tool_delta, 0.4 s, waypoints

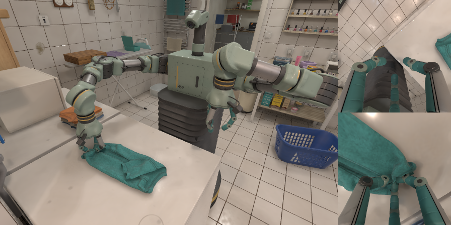R -292 504 537, 0 100 0, -90 0 43, 2, tips 0 -11 143, 7 5 142, -6 3 141. L 177 358 521, 0 100 0, -69 0 -73, 44, tips 0 30 147, 26 -15 147, -26 -15 146. Base. Camera 1368, 1 51 86, 100 -2 0

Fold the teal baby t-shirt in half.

R499499498500499500511t500518489i477486482m523487482 L500500500499500501499t500500500i499501500m500500500 B500500500
